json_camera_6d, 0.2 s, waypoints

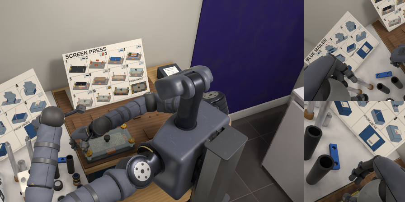R -312 211 1552, -8 73 68, -89 -35 28, 28, tips 19 28 124, 24 70 125, 7 70 126, -10 40 66, -21 39 60. L -359 125 1277, -7 73 68, 54 60 -59, 14, tips 15 -27 124, 15 -67 125, 6 -43 74, -10 -40 66, -21 -39 60. Base. Camera 1311, 7 -73 -68
{"right": {"position": [-0.312, 0.211, 1.552], "rotation": [-0.442, 0.589, -0.677, -0.894, -0.353, 0.276], "gripper": 0.028, "thumb": [0.019, 0.028, 0.124], "index": [0.024, 0.070, 0.125], "middle": [0.007, 0.070, 0.126], "ring": [-0.010, 0.040, 0.066], "little": [-0.021, 0.039, 0.060]}, "left": {"position": [-0.359, 0.125, 1.277], "rotation": [0.839, -0.329, 0.434, 0.540, 0.603, -0.588], "gripper": 0.014, "thumb": [0.015, -0.027, 0.124], "index": [0.015, -0.067, 0.125], "middle": [0.006, -0.043, 0.074], "ring": [-0.010, -0.040, 0.066], "little": [-0.021, -0.039, 0.060]}, "base": [0.000, 0.000, 0.000]}

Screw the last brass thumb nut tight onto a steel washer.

{"right": {"position": [-0.301, 0.205, 1.560], "rotation": [-0.426, 0.595, -0.682, -0.902, -0.341, 0.266], "gripper": 0.028, "thumb": [0.011, 0.027, 0.124], "index": [0.023, 0.070, 0.125], "middle": [0.007, 0.070, 0.126], "ring": [-0.010, 0.040, 0.067], "little": [-0.021, 0.039, 0.059]}, "left": {"position": [-0.358, 0.124, 1.278], "rotation": [0.839, -0.328, 0.435, 0.540, 0.602, -0.588], "gripper": 0.014, "thumb": [0.015, -0.026, 0.124], "index": [0.015, -0.067, 0.125], "middle": [0.006, -0.043, 0.073], "ring": [-0.010, -0.040, 0.066], "little": [-0.021, -0.039, 0.059]}, "base": [0.000, 0.000, 0.000]}
